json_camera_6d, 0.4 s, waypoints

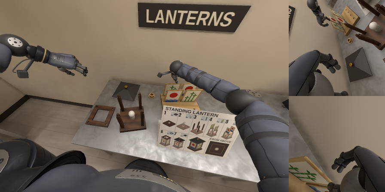R 240 -121 733, 41 57 71, -1 -77 63, 29, tips 15 25 124, 24 68 126, 6 69 125, -10 41 66, -21 39 59. L -367 -125 536, -3 25 97, -100 7 -5, 50, tips 15 -14 124, 23 -80 125, 6 -79 125, -10 -40 66, -21 -39 60. Base. Head 12 50. Camera 706, 0 -64 -77
{"right": {"position": [0.240, -0.121, 0.733], "rotation": [-0.911, 0.272, 0.310, -0.015, -0.773, 0.635], "gripper": 0.029, "thumb": [0.015, 0.025, 0.124], "index": [0.024, 0.068, 0.126], "middle": [0.006, 0.069, 0.125], "ring": [-0.010, 0.041, 0.066], "little": [-0.021, 0.039, 0.059]}, "left": {"position": [-0.367, -0.125, 0.536], "rotation": [0.079, 0.965, -0.250, -0.996, 0.068, -0.054], "gripper": 0.050, "thumb": [0.015, -0.014, 0.124], "index": [0.023, -0.080, 0.125], "middle": [0.006, -0.079, 0.125], "ring": [-0.010, -0.040, 0.066], "little": [-0.021, -0.039, 0.060]}, "base": [0.000, 0.000, 0.000], "head": [0.211, 0.881]}

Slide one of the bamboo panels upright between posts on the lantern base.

{"right": {"position": [0.239, -0.107, 0.749], "rotation": [-0.911, 0.271, 0.310, -0.014, -0.773, 0.634], "gripper": 0.017, "thumb": [0.015, 0.031, 0.124], "index": [0.024, 0.061, 0.126], "middle": [0.006, 0.064, 0.125], "ring": [-0.010, 0.041, 0.065], "little": [-0.021, 0.039, 0.059]}, "left": {"position": [-0.367, -0.125, 0.537], "rotation": [0.079, 0.965, -0.250, -0.996, 0.068, -0.054], "gripper": 0.050, "thumb": [0.015, -0.015, 0.124], "index": [0.024, -0.080, 0.125], "middle": [0.006, -0.079, 0.125], "ring": [-0.010, -0.040, 0.065], "little": [-0.021, -0.039, 0.060]}, "base": [0.000, 0.000, 0.000], "head": [0.209, 0.881]}
